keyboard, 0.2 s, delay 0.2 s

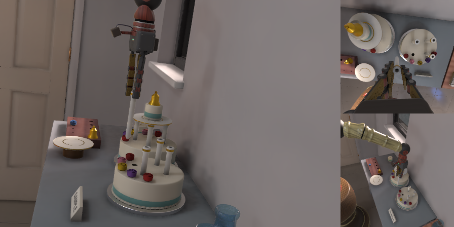R -75 220 1190, -1 100 0, 37 0 -93, 19. Base. Camera 509, 3 22 97, 99 -15 0

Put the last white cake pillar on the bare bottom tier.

> d11 f15 s27 x8
